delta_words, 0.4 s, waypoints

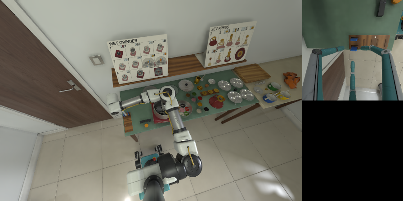R -270 881 380, -3 99 13, -28 12 -95, 63, tips 0 -38 200, 32 18 199, -33 19 199. Base. Camera 1014, 0 87 49, 100 0 0

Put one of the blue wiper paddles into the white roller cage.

R left 6 down 18 tipaway 0 open 1i500500500m500500500 B500500500
